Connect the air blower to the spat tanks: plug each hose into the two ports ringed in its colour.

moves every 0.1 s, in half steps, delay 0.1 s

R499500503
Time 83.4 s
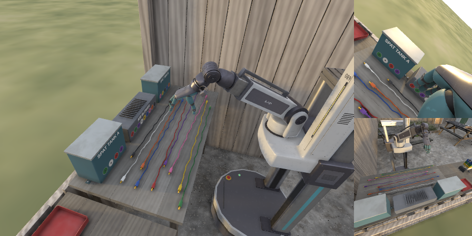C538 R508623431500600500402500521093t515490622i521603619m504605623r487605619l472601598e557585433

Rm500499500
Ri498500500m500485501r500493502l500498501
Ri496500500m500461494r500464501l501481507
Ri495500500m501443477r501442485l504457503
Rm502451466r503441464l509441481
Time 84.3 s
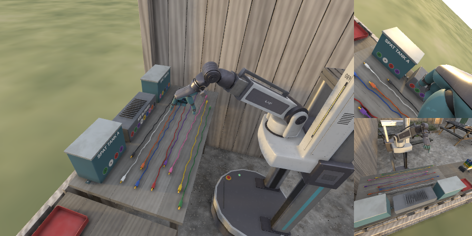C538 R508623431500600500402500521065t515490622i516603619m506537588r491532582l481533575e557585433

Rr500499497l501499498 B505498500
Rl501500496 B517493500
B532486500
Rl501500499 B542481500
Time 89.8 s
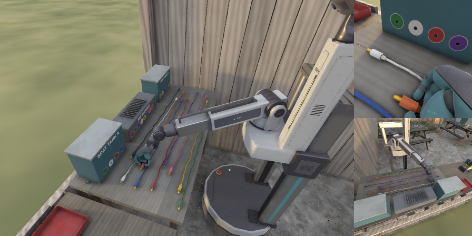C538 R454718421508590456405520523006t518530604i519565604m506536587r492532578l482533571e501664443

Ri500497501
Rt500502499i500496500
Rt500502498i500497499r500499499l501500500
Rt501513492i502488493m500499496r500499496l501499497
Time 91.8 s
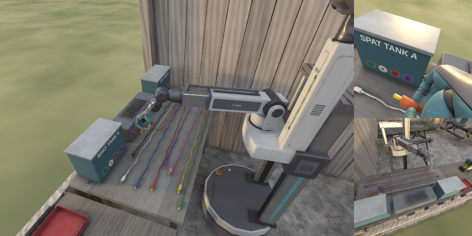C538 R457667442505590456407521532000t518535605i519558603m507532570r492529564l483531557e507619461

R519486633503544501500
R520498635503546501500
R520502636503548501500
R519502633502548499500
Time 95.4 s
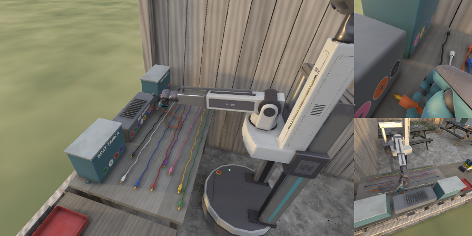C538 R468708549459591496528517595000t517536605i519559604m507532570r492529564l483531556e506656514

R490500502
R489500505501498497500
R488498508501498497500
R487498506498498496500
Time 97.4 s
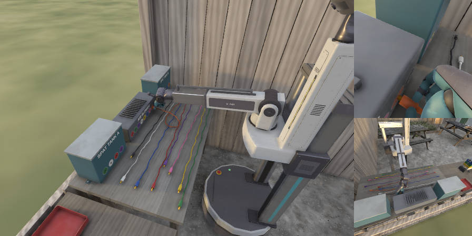C538 R460707552462593494526516595000t518536605i519559603m507532570r492529564l483531556e498655517

R470500501
R469502499t504524480i506477481
hold
R479502497
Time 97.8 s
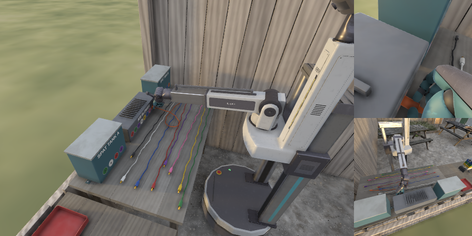C538 R458707552463593494527517595000t516537605i519559604m507532570r492529564l483531556e494655518

R480502501
R483502501
R488502499
R492502497
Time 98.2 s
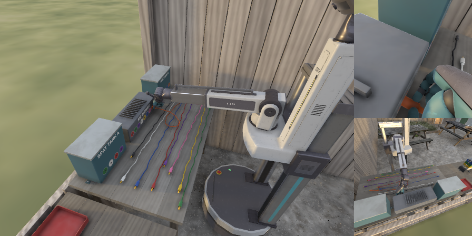C538 R458707552463593494527517595000t515537605i519559604m507532570r492529564l483531556e494655518

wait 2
R493500499t503515490i503485490
R496500500t500501499i500499499r500500499l500500501
R497498499t500499500i500501500r500500499l499500500
R497498499r499500500l501500500
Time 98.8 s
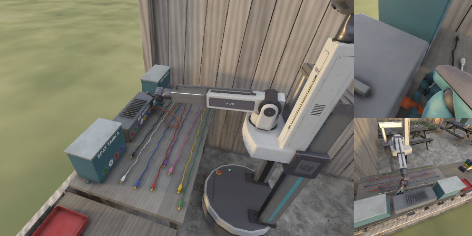C538 R458707552463593494526517595000t516537605i519560604m507532570r492529564l483531557e495654518

R499496498t500499500i500501500r499500500l501500500
R505490497t500498500r500500501
R514476491t500495501i499504501r501500500
R519464484t501492500i499507501m499501508r500501504l500499505
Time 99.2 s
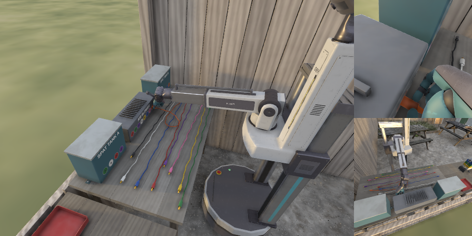C538 R458706552463593494526517595000t515535605i519562604m507532570r492529564l483531556e496653518

R518454458i499506501m499501511r499501506l500500509
R510456431t502496499m499502511l500501506
R494468403t501499499m500502505r500500506l500502509
R480484383m500501503r500500505
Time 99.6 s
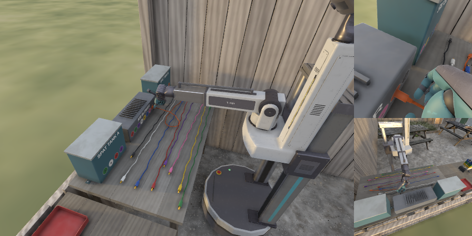C538 R462697543463593494526516595009t517527605i518569605m506533580r492530571l482530563e499646510

R471494374m500501503r500501504
R470498371499498498500m500501503r499501502
R471500374500490500500m500501503r499501502l500501502
R472500376501478502500m500501502
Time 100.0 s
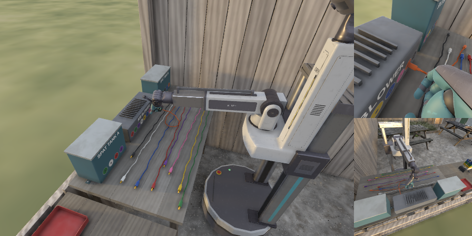C538 R457695518463593495526516595010t517527604i517569605m506535584r492531577l482532569e496644488

R475500381501460502500m500501502
R476500389503446501500
R477500396504438503500m500501501
R478502402503438505500
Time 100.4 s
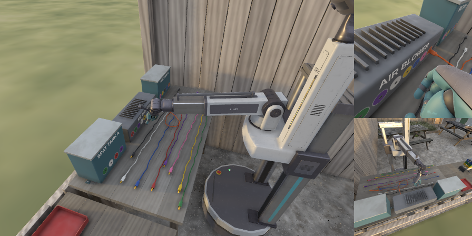C538 R452695492465593487501514599010t517527604i517569605m507536586r491531578l482532570e497644469

R479504404503436505500
R479508408503436505500
R479516408501436506500
R477526409499438507500
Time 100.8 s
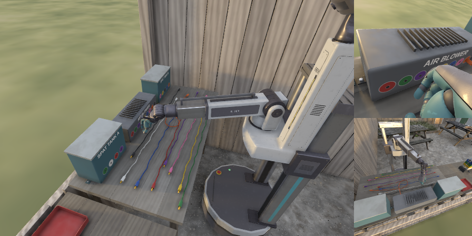C538 R448695473470592477462511592011t517527604i517569605m507536587r491531578l482532570e502646460

R478534417499444507500
R479540432501454506500
R483542450500468504500
R485538469499482503500
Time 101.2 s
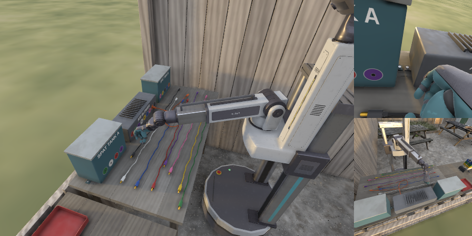C538 R444701455478592467428508569011t517527604i517569605m507536587r491531578l482532570e501652455

R492522488498492501500
hold
hold
hold
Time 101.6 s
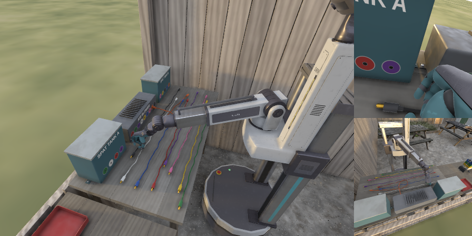C538 R442707448481591464420507560011t517527604i517569605m507536587r491531578l482532570e500657454

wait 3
R500500504
hold
R499500503
hold
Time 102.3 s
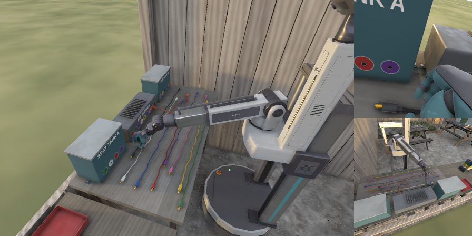C538 R442707449481591464420507560011t517527604i517569605m507536587r491531578l482532570e500657454

R494504496500502500500
R484510485500508500500
R477520475500516500500
R473532471500522500500
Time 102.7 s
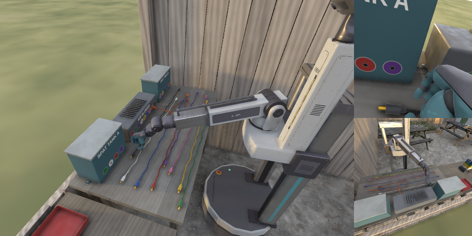C538 R440708447480591464422507562011t517527604i517569605m507536587r491531578l482532570e498658452

R476538474498520501500
R483538484
R492532493500504500500
R497524499
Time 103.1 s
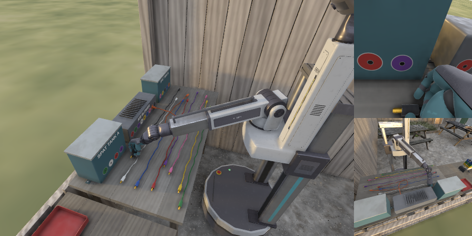C538 R435716442475591467430507571011t517527604i517569605m507536587r491531578l482532570e494664444

R498514501
hold
Ri500500501
hold
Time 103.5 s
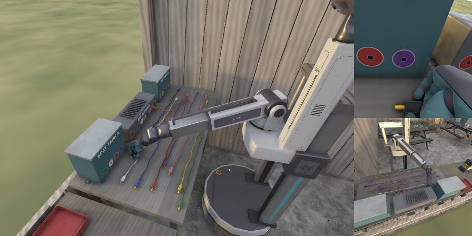C538 R435718442475591467431507572010t517527604i518568604m507536587r491531578l482532570e493667444

hold
Rt500504500i500498501
Rt500505500i500496500
Ri500496500
Ri500496500
Rt500503500i501496500
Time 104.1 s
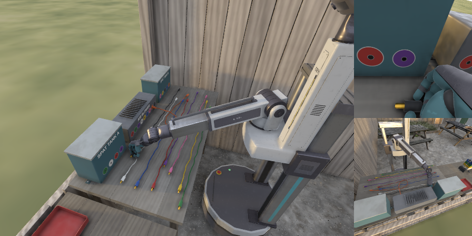C538 R435718441475591467431507572006t518530604i518565604m507536587r491531578l482532570e493667443

Ri501496500
Rt500500499i500499500
Rt501511494i502489494m500499498r500499497l501500498
Rt502521488i504481486m500498496r501499496l502499496
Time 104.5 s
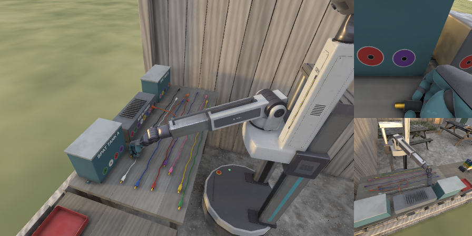C538 R435718441475591467431507572004t518530605i519562605m507536586r491531578l482532570e493667444

Rt503527483i505477480m500498496r501499496
Rt503527483i505479483m500498496r500499496l502499496
Rm500498496r500499496l502499496
Rt503527482m500499496r500499496l501499496
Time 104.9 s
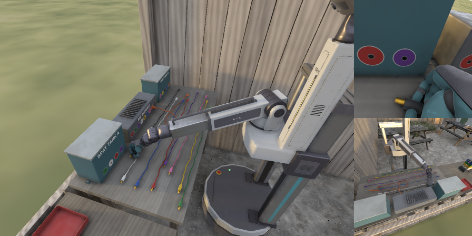C538 R435718441475591467430507572000t518533604i520557601m507534582r492530574l483531566e493667444

Rt503527481i505479483m500499496r500499496l501499496
Rt503526481i505479484m500499496r500499496l501500497
Rt502523484i504481486m500499496r500499496l501500497
R504492503t503525482i505479484m500499496r500499496l500500498
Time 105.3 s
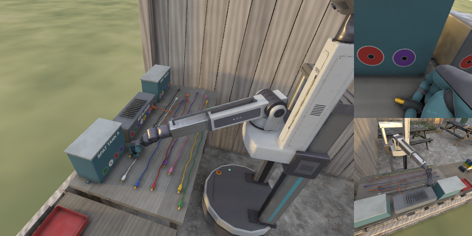C538 R435718441475591467430507572000t518534605i519558603m507532577r492529570l484530561e493667444

R505478502t503527479i505477481m500500496r500499496
R511456504t503525481i505478483m500500497r500500496l500501499
R514436507500502500500t502521485i504482487m500500496r500500496l500501498
R517412516499508498500t502517489i503485491m500500496r500500496l500501498
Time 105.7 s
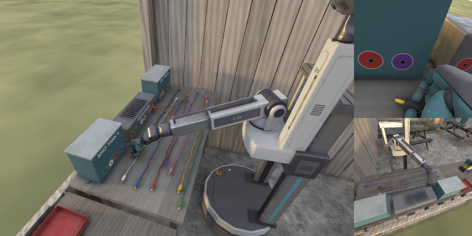C538 R436714442475591467430507572000t518535605i519558603m507532572r492528566l483530558e494663444

R516392524499514498500t502514491i503487492m500500498
R515382533497520499500t502517488i504484489r500501498
R515376541496522497500t502520486i504482486l501500501
R516378552498524496500t502522484i505480484m500501501
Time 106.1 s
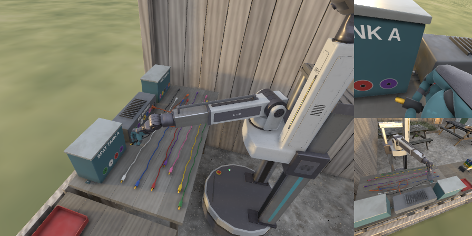C538 R440693446473591469437508578000t518534605i519559604m507532569r492528563l483531555e498645445

R516386561498524496500t503525482i506478482
R521402576498524496500t503527479i506476479
R525418594498526496500
R530444610498526496500
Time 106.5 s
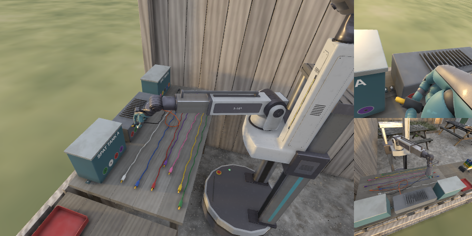C538 R444669458470591472452511587000t518535605i519558604m507533570r493529563l483531556e500624452

R533468621496528497500
R534486628496528497500
R535496630496528497500
R535500630498528496500
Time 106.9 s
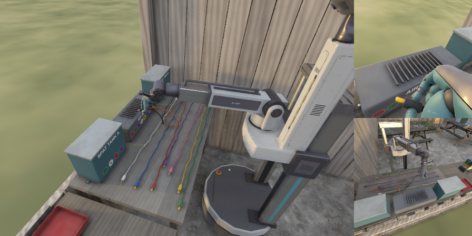C538 R451661482467591476470514594000t517535605i519558604m507533570r493529563l483531556e503616468

R537500629498528496500
R537500629496528497500
R536502627496528497500
R534508628496528497500
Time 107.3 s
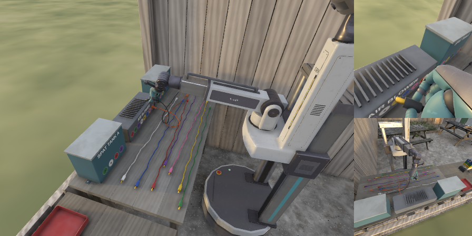C538 R459661509464591480489517598000t517535605i519558604m507533570r493529563l483531556e507616487

R534514628498526496500
R532534620499526498500
R532556609497526499500
R527582594497526499500
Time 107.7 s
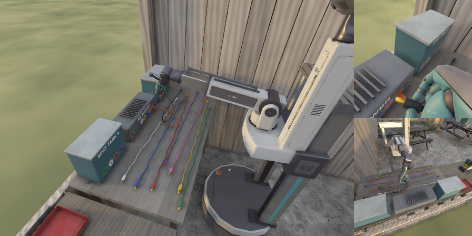C538 R466664535462591485509520598000t517535605i519558604m507533570r493529563l483531556e509618507

R522600578497524499500
R514612562497522499500
R510618553497522499500
R501612544499518498500
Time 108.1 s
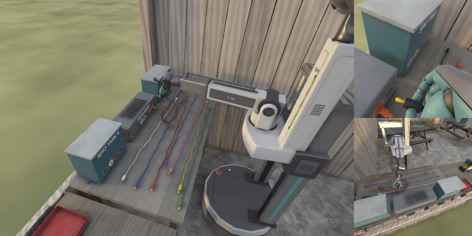C538 R471684552460591489525523594000t517535605i519558604m507533570r493529563l483531556e509634520

R494596534499512498500
R487574524
R484554517
R487530510
